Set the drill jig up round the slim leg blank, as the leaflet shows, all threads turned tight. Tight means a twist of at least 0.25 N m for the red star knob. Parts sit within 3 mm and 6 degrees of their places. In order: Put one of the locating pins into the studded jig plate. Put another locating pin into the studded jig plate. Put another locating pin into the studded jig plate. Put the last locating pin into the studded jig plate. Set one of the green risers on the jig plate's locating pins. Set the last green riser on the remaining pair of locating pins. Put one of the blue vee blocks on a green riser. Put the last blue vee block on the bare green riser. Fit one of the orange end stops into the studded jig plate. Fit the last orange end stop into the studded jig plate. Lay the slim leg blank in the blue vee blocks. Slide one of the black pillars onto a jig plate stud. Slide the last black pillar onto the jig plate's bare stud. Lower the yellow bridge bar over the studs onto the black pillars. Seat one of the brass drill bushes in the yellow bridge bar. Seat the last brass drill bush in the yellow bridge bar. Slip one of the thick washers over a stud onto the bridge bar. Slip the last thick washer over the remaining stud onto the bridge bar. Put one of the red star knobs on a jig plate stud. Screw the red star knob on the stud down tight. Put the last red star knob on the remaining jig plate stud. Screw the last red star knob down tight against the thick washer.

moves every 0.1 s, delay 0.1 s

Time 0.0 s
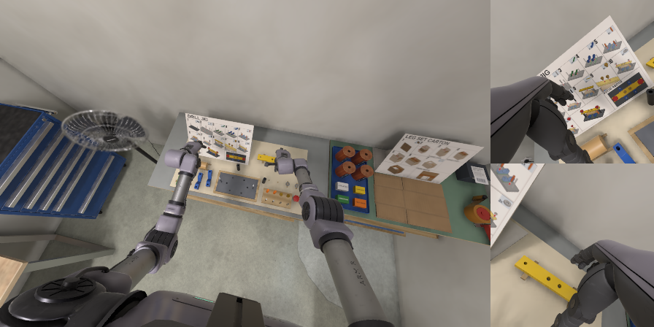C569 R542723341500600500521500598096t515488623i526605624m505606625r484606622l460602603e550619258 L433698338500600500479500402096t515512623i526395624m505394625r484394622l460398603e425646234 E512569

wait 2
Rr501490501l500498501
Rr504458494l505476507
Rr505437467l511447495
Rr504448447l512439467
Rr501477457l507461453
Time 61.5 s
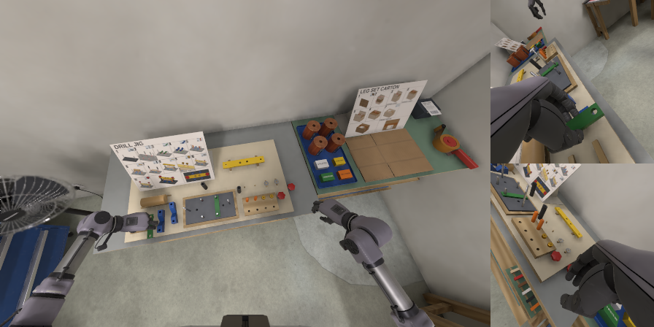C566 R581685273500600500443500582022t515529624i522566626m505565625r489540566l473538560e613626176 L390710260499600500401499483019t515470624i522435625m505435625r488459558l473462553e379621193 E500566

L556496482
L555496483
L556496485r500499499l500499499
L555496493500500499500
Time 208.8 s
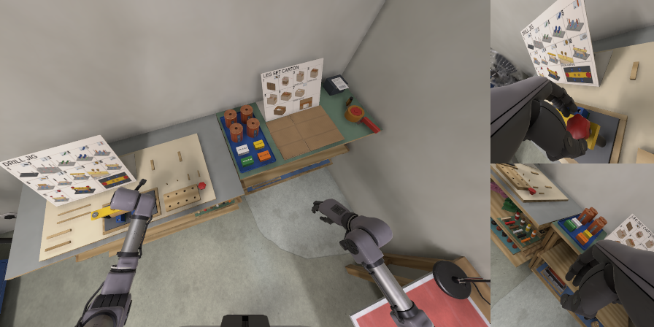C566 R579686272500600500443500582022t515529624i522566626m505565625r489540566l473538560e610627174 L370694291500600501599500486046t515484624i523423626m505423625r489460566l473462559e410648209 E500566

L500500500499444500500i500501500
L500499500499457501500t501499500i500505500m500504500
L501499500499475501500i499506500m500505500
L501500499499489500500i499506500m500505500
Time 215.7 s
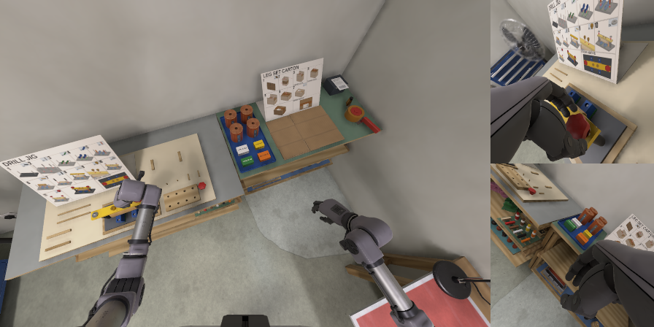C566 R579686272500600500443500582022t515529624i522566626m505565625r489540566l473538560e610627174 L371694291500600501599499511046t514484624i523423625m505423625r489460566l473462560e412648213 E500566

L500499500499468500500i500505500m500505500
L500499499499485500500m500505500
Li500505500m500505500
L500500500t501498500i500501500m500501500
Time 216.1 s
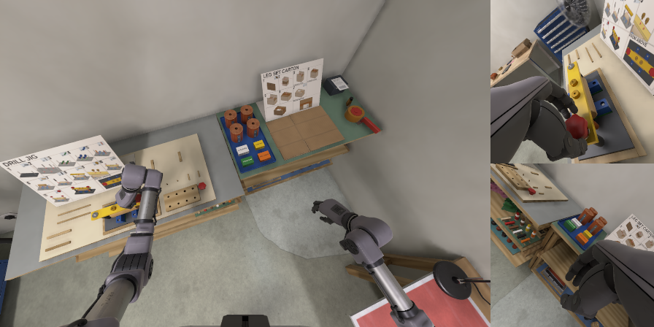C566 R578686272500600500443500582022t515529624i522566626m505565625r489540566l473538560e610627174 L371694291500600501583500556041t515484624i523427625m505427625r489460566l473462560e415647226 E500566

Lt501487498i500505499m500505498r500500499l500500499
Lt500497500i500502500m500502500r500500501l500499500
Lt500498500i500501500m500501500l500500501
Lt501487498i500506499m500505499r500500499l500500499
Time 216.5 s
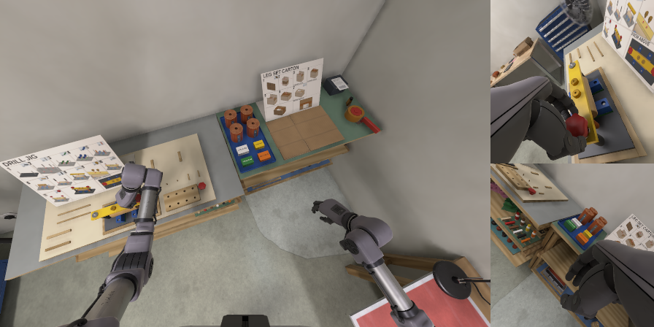C566 R579686272500600500443500582022t515529624i522566626m505565625r489540566l473538560e610627174 L371694291500600500582500557034t515480624i522431625m505431624r489460565l473462559e415647227 E500566

L500500500500503500500t502473493i499512497m500511496r500500497l500500497
L500500500500510500500t503467489i499515495m500514494
L499500500500527500500t503470491i499514496m500513495r500500497l500500498
L499500500500544501500i499516496m500514495r500500497l500500498
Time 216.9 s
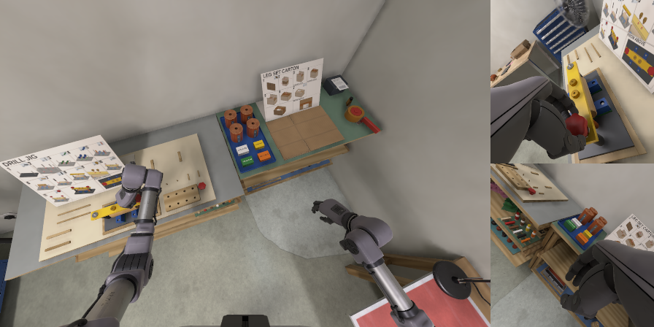C566 R579686272500600500443500582022t515529624i522566626m505565625r489540566l473538560e610627174 L371694291500600500586500552031t515478624i522432625m505432624r489460564l473462557e415647225 E500566

L500500500500554501500t503473492i499514496m500513496l500500498
L500500500500556500500t502476493i499512497m500510497r500500497l500500498
L500500499500557500500t501480495i499509497m500508497l500499498
L500500499500556500500t500484496i499507498m500506498r500499497l500499498
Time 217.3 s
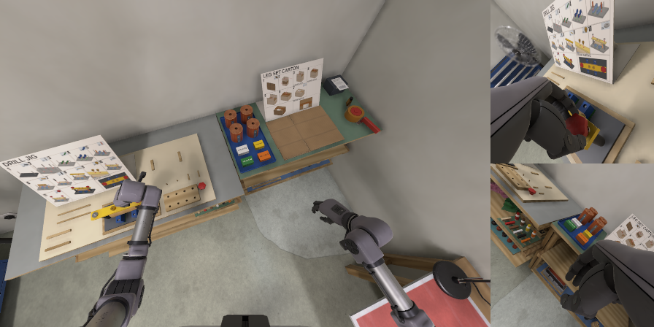C566 R579686272500600500443500582022t515529624i522566626m505565625r489540566l473538560e610627174 L371694292500600500599500485031t515478624i522432625m505433625r489460560l473462555e409648207 E500566

L500500499500556500500t500486497m500505498r500499497l500499498
L500500498501557500500t500487498i500507499l500499498
L500500498501556499500t500486497r500499498l500499498
L500500498500556499500t500484496i499509498m500507498
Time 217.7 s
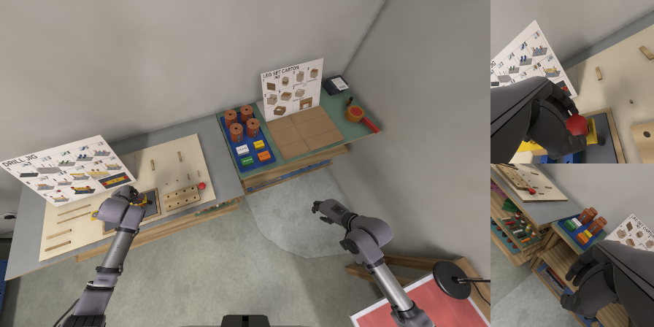C566 R579686272500600500443500582022t515529624i522566626m505565625r489540566l473538560e611627174 L371694292499600500558500418032t516479624i522431625m505432625r488459557l472461552e392636190 E500566

L499500498500551499500t499485497r500498499l500499499
L499501498500545500500
L498501498500542500500
L498501498499541500500
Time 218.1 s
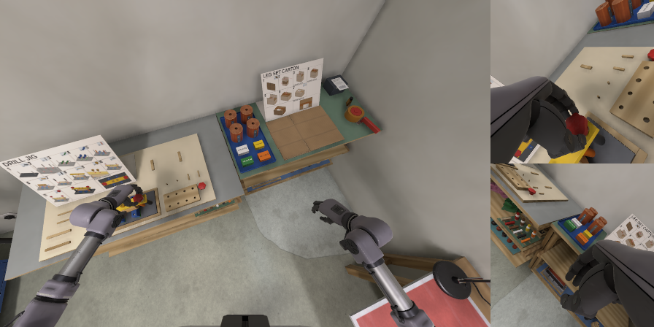C566 R579686272500600500443500582022t515529624i522566626m505565625r489540566l473538560e610627174 L372694291499600500481500402031t516478624i522431625m505432625r488457555l472460551e373618192 E500566

L498501498499542499500
L497501498499545499500
L498501498499551500500
L498500498500554500500t498487497
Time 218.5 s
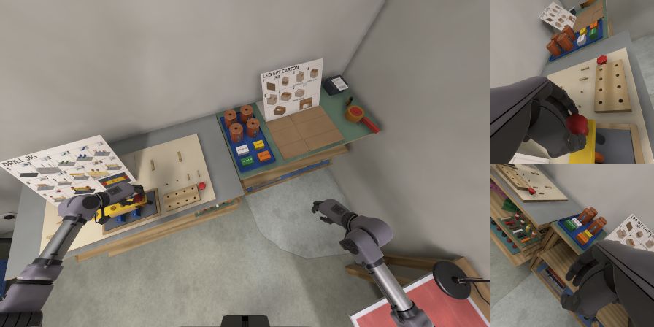C566 R579686272500600500443500582022t515529624i522566626m505565625r489540566l473538560e610627174 L372694291499600500433500426031t516477624i523430625m505431625r488457555l472459551e372618201 E500566

L498501498499556499500t498488497
L497501499499555500500t499488497
L498500499499557501500m500510497
L498500499499547501500
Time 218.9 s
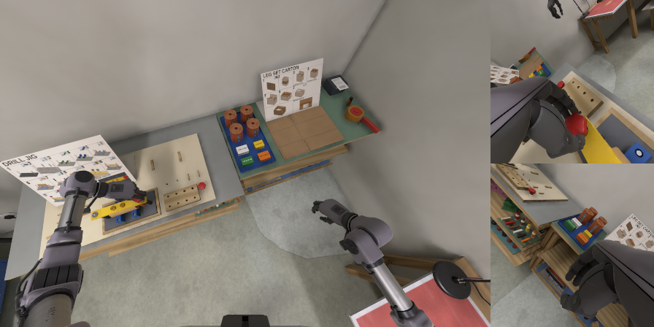C566 R579686272500600500443500582022t515529624i522566626m505565625r489540566l473538560e610627174 L372694291500600501400500495031t514477624i523430625m505431625r488457555l472459551e382626223 E500566

L498500500498530501500t501486497i499511498
L499500500498514501500t500493499i500505499m500505499
Lt500499500i500499500m500499500
Lt501500500
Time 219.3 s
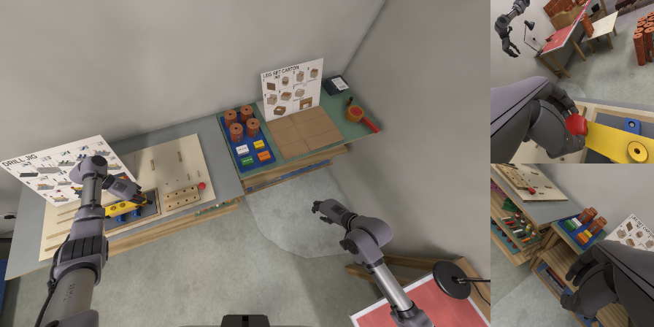C566 R579686272500600500443500582022t515529624i522566626m505565625r489540566l473538560e610627174 L371694291500600501409500541032t514478624i522431625m505431625r488457555l472459551e390628238 E500566

Lt500501500i500499500m500499500
L499500500500498500500i500499500m500499500
L499500500500493500500t500501500i500499500
L499500500500480500500t500504500i501495500m500495500
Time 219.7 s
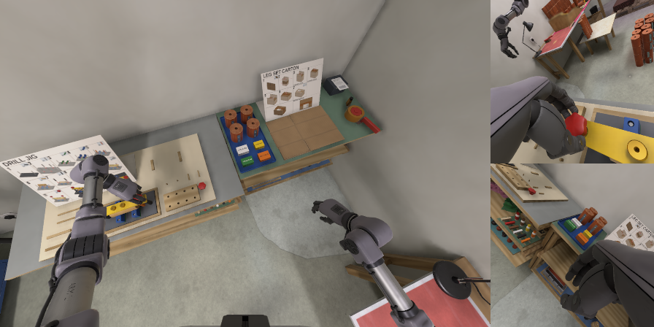C566 R579686272500600500443500582022t515529624i522566626m505565625r489540566l473538560e610627174 L371694291500600500409500541035t514479624i523428626m505429625r488457555l472459551e391628238 E500566

L500501500500462500500i501494500m500494500r500502504l500501504
L500501499500449500500t501503500i500496500m500494499r500501505
L501500499501444500500m500498500r500501505l500501504
L502499501501445499500r500501506l500501504
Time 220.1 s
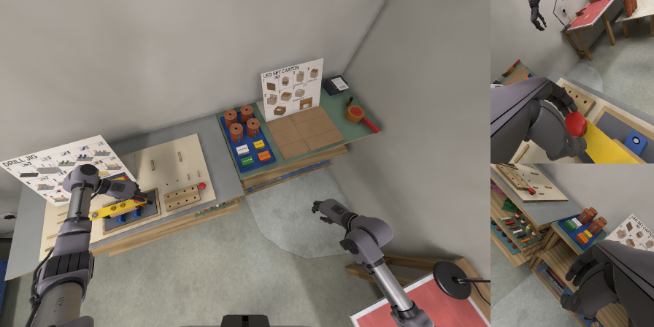C566 R578686272500600500443500582022t515529624i522566626m505565625r489540566l473538560e611627174 L371695291499600499400499494045t514482624i523423626m505422625r488458559l472460554e382627224 E500566

L501499501501443499500t500501500m500502500l500501504
L501500501501447499500r500501504l500501504
L501500500502454499500m500501500r500501502l500501502
L502500501502457500500
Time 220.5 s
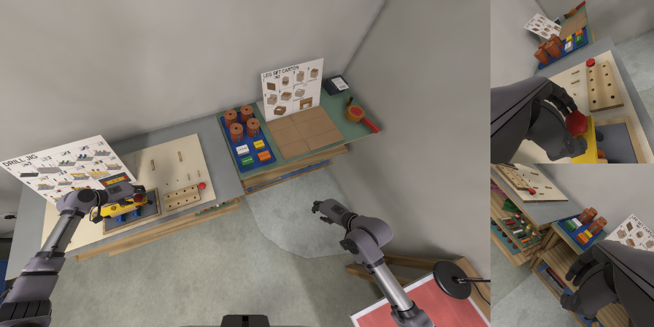C566 R578686272500600500443500582022t515529624i522566626m505565625r489540566l473538560e611627174 L371695291499600498434498425045t515483624i523423626m505423625r489459565l473462558e372618202 E500566

L501500501502458500500
L502500501502458500500
L501499501501458500500
L501499501501452500500
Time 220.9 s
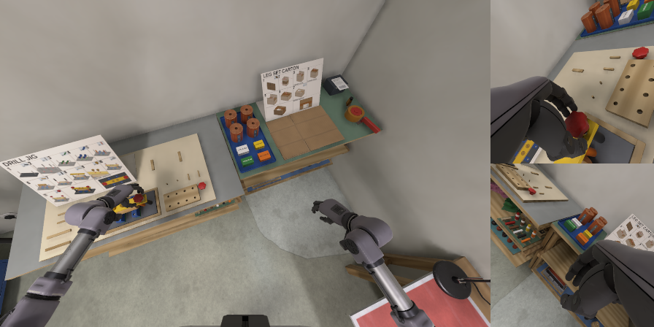C566 R578686272500600500443500582022t515529624i522566626m505565625r489540566l473538560e610627174 L371695291500600499488499401045t515483624i523423626m505423625r489460566l473462559e375620191 E500566

L500500501501448501500
L500501501501444501500
L499500501500443501500
L499500501500444501500
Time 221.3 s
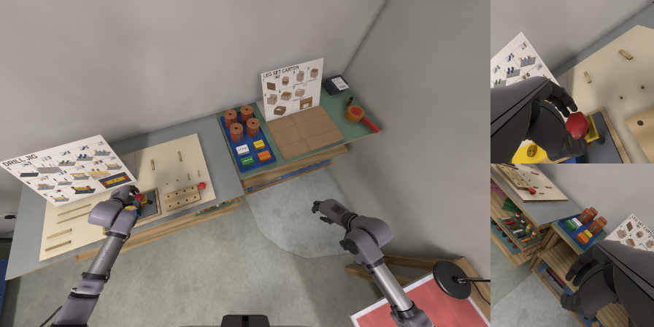C567 R579686272500600500443500582022t515529624i522566626m505565625r489540566l473538560e610627174 L371695291501600500557500418045t515483624i523423626m505423625r489460566l473462559e391636190 E500566

L499500501500443501500
L500500500499443501500
L500500500499443501500
L500500500499444501500
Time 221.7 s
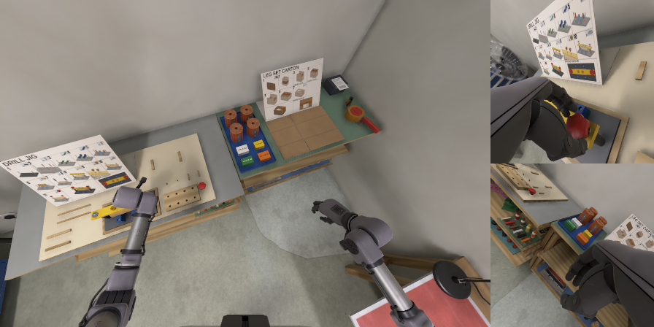C566 R579686272500600500443500582022t515529624i522566626m505565625r489540566l473538560e610627174 L371695291501600501599499485045t515483624i523423626m505423625r489460566l473462559e409648206 E500566

L500499500499448500500i500503500m500502500
L500498500499464500500i499505500m500505500
L500499499499481501500i499506500m500505500
L501501499499492500500i499506500m500505500
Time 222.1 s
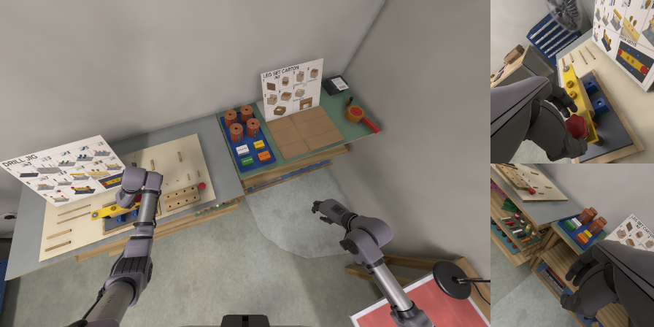C566 R578686272500600500443500582022t515529624i522566626m505565625r489540566l473538560e610627174 L370694291500600501586499551043t515484624i523425626m505425625r489460566l473462559e415647225 E500566

Lt501496500i500502500m500502500
Lt501484498i499507499m500506498r500500498l500500499
Lt500497500i500501500m500502500r500500501l500500501
L500500499t500498500i500502500m500501500r500500501
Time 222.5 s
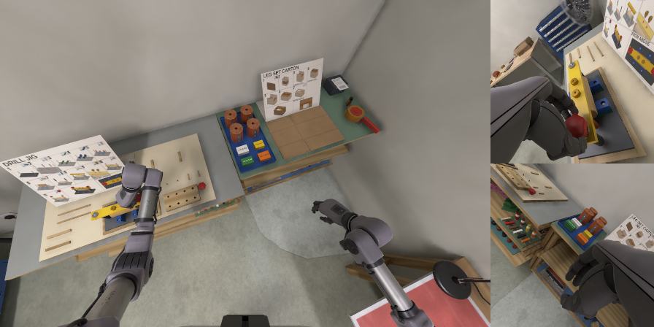C566 R578686272500600500443500582022t515529624i522566626m505565625r489540566l473538560e610627174 L371695291500600500582500557034t515480624i522431626m505430625r489460565l473462559e415647227 E500566

L500500499500502500500t501485497i499509498m500507498r500500499l500500499
L500500499500506500500t502473492i499515495m500512495r500500497l500500497
L500500500500517500500t502471491i499515495m500513495
L500500500500535500500t502473492i499515496m500512496r500500497l500500498
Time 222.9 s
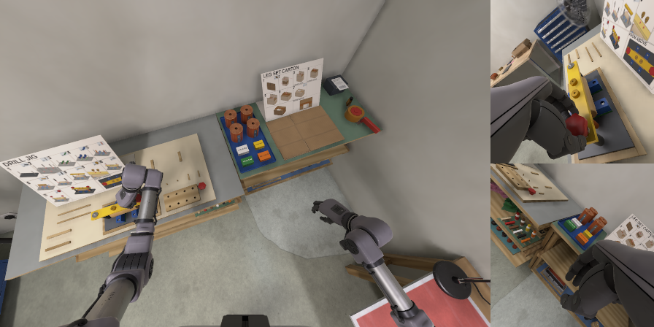C566 R579686272500600500443500582022t515529624i522566626m505565625r489540566l473538560e610627174 L371695291500600500584500554031t515478624i522432625m505433625r489460564l473462558e415647226 E500566

L500500500500549501500t502475493i499514496r500500497l500500498
L500500500500556501500t502477494i499513497m500510497l500500498
L500500499500557500500t501481495i499511497m500508497r500500497l500500498
L500500499500557500500t501484497i499509498m500506498l500500498
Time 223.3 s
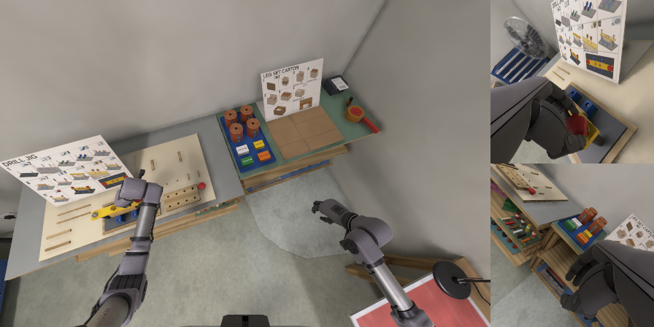C566 R579686272500600500443500582022t515529624i522566626m505565625r489540566l473538560e611627174 L371695292500600500599500485031t515478624i522432625m505433625r489460560l473462555e408647204 E500566

L500500499500557500500t500487497i499508498m500505498r500499497l500499498
L500500499500556500500t499488498i499507499m500504499l500499498
L500500498501555499500t499489498r500499498l500499498
L500500498501556499500t499488498r500499499
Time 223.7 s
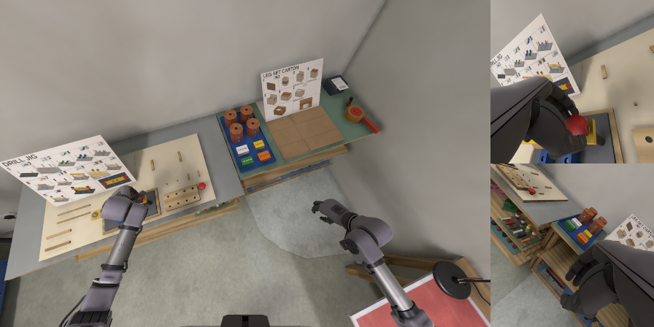C566 R579686272500600500443500582022t515529624i522566626m505565625r489540566l473538560e611627174 L371695292499600499565500424032t516479624i522432626m505433625r488459558l473461553e394639192 E500566

L500500498500554499500t499489498r500499499l500499499
L499501498500547500500t499490498r500498499l500499499
L498501498500543500500t499492499i500507499m500504499
L498501497500542500500
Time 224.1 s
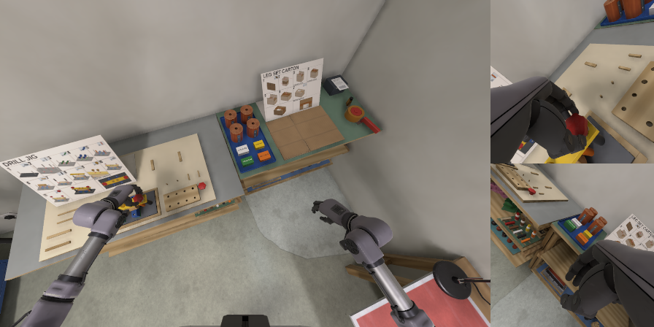C566 R579686272500600500443500582022t515529624i522566626m505565625r489540566l473538560e610627174 L372695292499600500488500401032t516478624i522431626m505432625r488457556l472460551e375620192 E500566

L498501498499541500500i500507498
L498501498499542500500t498493499i500506498
L497501498499548499500t498495499m500504499r500501501l500500501
L497500498499553499500t498494499i499507499
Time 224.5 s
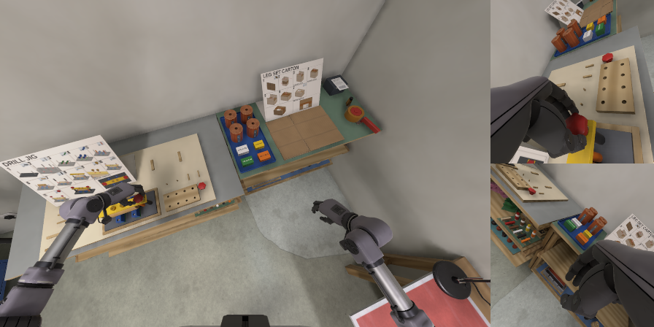C566 R579686272500600500443500582022t515529624i522566626m505565625r489540566l473538560e610627174 L372695291499600500440499420032t516478624i522430626m505431625r488457556l472460551e372617199 E500566

L498500498499555500500t499491498i499510498m500507498
L498501499499556500500t499488497i499512497m500508497
L498501499499557500500t499489497i499511497l500500499
L498500499499553500500t500490498i499510498m500508498r500499499
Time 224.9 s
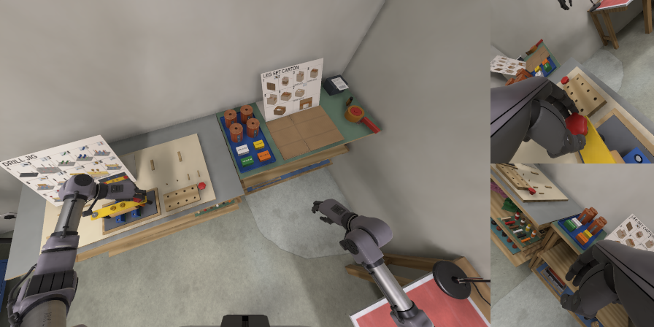C566 R579686272500600500443500582022t515529624i522566626m505565625r489540566l473538560e610627174 L372695291500600501400500495031t515477624i522430626m505431625r488458557l472460552e384627227 E500566

L498499499499538501500t500488498i499511498m500508498
L498499500498522501500t501489498i499509498m500507498
Lt500496499i500503499m500502499r500501501
L499500500499503501500t501500500i500499500m500499500r500501501
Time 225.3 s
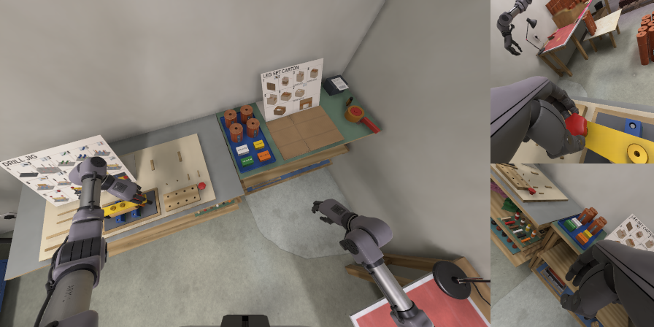C566 R579686272500600500443500582022t515529624i522566626m505565625r489540566l473538560e610627174 L371695290500600501408500540032t514478624i522431626m505431625r488457556l472460551e390628237 E500566

Lt500501500i500499500
L499500500500499500500i500499500m500499500
L499500500500495500500t500501500
L499500500500488500500t500503500i500497500m500497500
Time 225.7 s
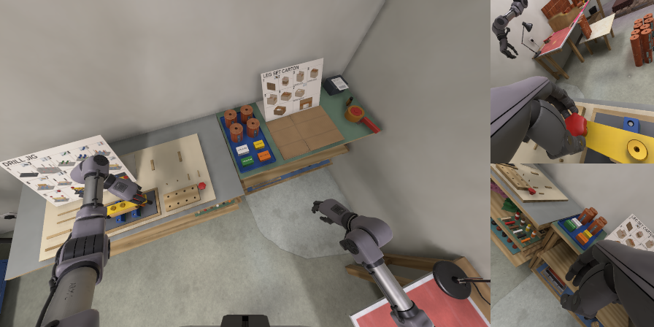C566 R579686272500600500443500582022t515529624i522566626m505565625r489540566l473538560e610627174 L371695291500600500409500542035t514479624i523429626m505429625r488458557l472460551e391628238 E500566

L500500500500471500500t500505500i501493500m500494500r500501503l500501503
L500500501500455500500t501503500i501494499m500493499r500501505l501502505
L500500499500447500500i500497499m500496499r500501505l500502506
L501500500501445500500m500499500r500501505l500501505
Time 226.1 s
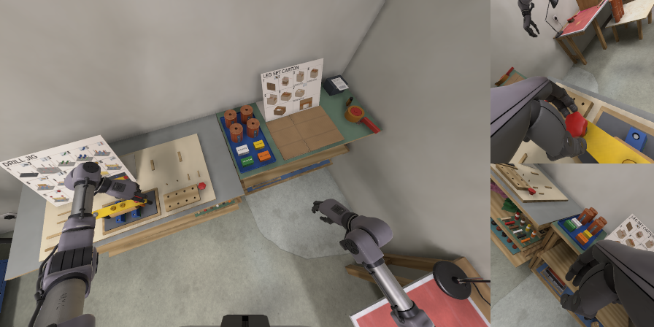C566 R578686272500600500443500582022t515529624i522566626m505565625r489540566l473538560e611627174 L371695291499600500400499504045t514483624i523423626m505424625r488459559l473461553e384627227 E500566

L501500500501443499500i500501500r500501504
L501500501501445499500r500501503l500500502
L501500501502450499500m500501500r500500502
L502500501502456500500l500500501
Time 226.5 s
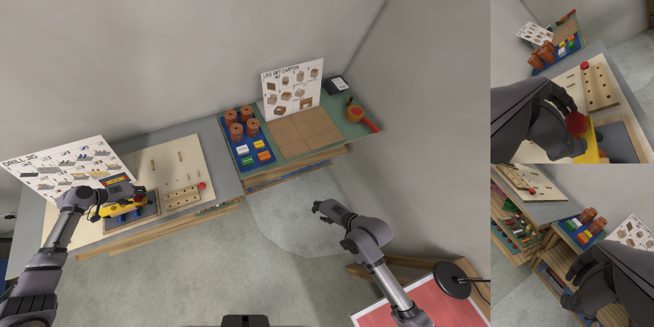C566 R578686272500600500443500582022t515529624i522566626m505565625r489540566l473538560e611627174 L371695291499600498427498431045t515483624i523423625m505422625r489460565l473462558e373619204 E500566

L501500501502458500500
L502499501502458500500
L501499501502458500500
L501500501501455500500
